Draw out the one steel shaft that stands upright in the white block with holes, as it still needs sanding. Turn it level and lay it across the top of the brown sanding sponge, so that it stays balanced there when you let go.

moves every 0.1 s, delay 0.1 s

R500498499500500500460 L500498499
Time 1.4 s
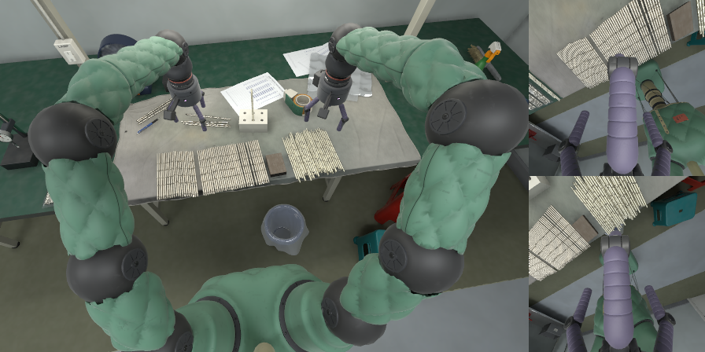C560 R548645385500600500599500514102e565558302 L447652392500600500599500514102e434570307

R496504502501500502460
R491512508503501505460 L499498499
R483524517506502509460
R476535525509503513467
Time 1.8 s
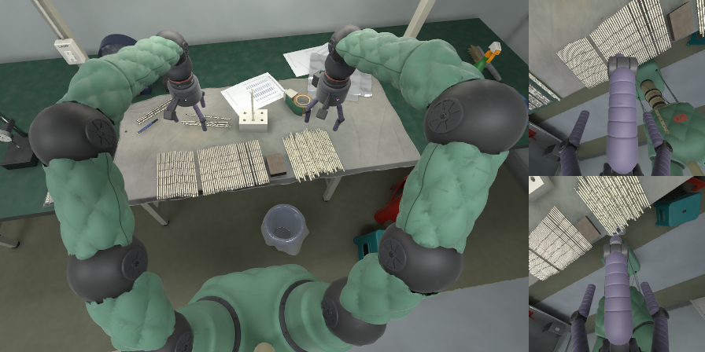C560 R547648387497600502599503514080e565559303 L447652392500600500599500514102e434570307

R471542531511504516500
R468545534512505519500
R467546535513505520500
R468545536514505520500
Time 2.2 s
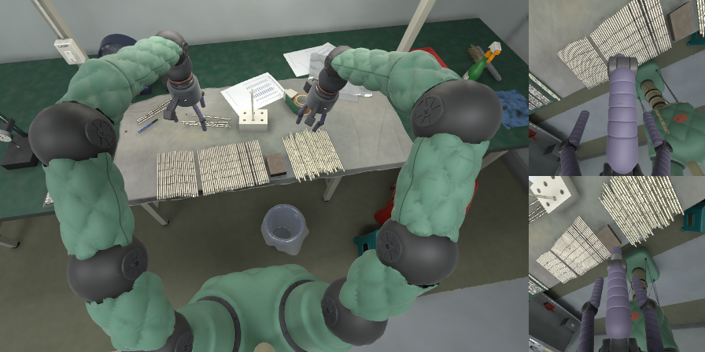C560 R538661397480597513598519511056e566564309 L447652392500600500599500514102e434570307

R469543534514505521500
R470541533514506521500
R471538532514506521500
R473536531514506520500
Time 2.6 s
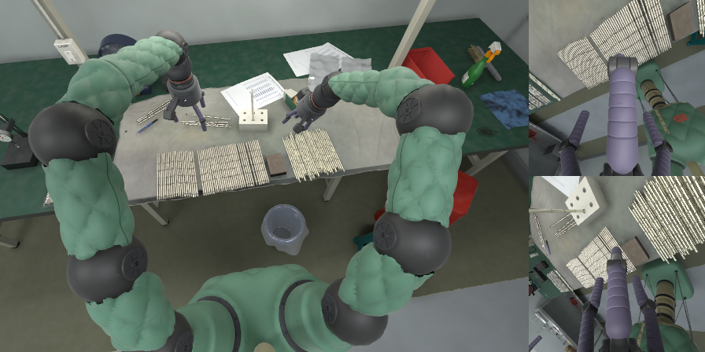C560 R528676408460587528592539510056e566573317 L447652392500600500599500514102e434570307

R474534530514506520500
R475532528514506520500
R477530527514506520500
R478528526515506520500
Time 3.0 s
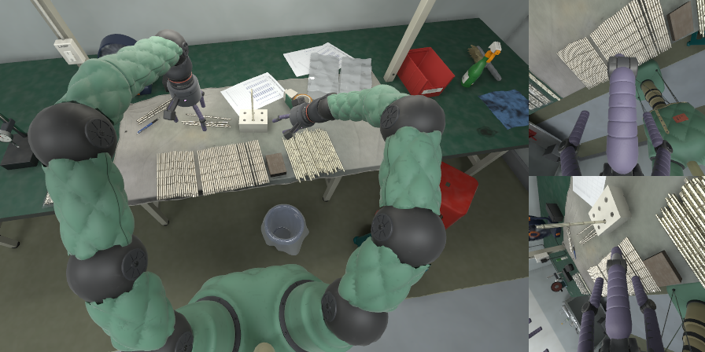C560 R519687417445572542582556511056e566585325 L447652392500600500599500514102e434570307

R479525525515505521500
R479522523515505521500
R480519522515506521500
R481517521514506521500
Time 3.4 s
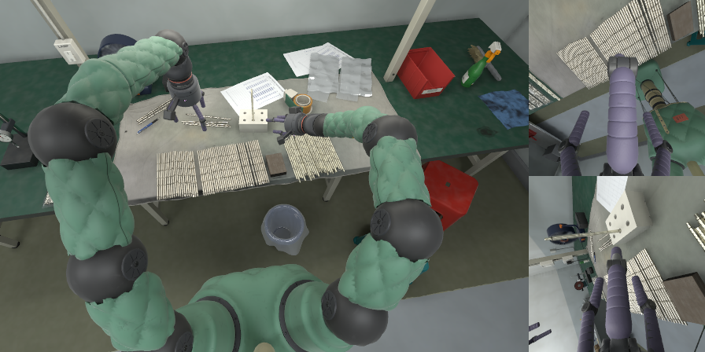C560 R512696426433551554568571517056e565602329 L447652392500600500599500514102e434570307

R483515519514506521500
R484512518514506521500
R485510516514506520500
R486508514514506520500
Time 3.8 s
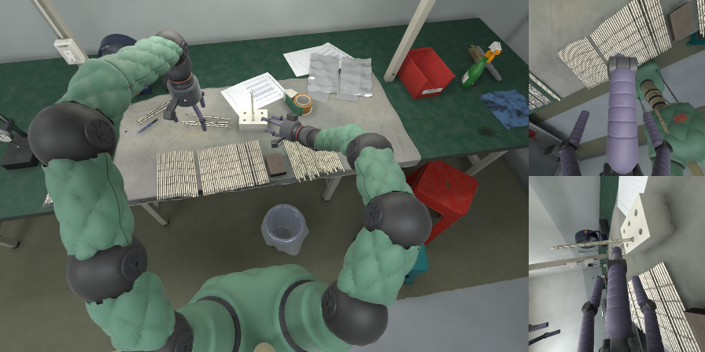C560 R507702432428527564552582524056e562619332 L447652392500600500599500514102e434570307

R488506512513505518500
R491503509511504515500
R494501505508503511500
R497499502
